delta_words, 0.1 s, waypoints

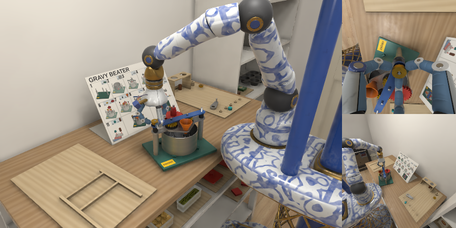R -58 492 834, -1 100 0, -38 0 92, 31, tips 0 -24 131, 21 11 132, -21 11 132. Base. Camera 1526, 0 47 88, 100 0 0

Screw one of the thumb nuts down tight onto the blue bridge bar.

R right 0 ccw 41 open 1t500500500i500500500 B500500500
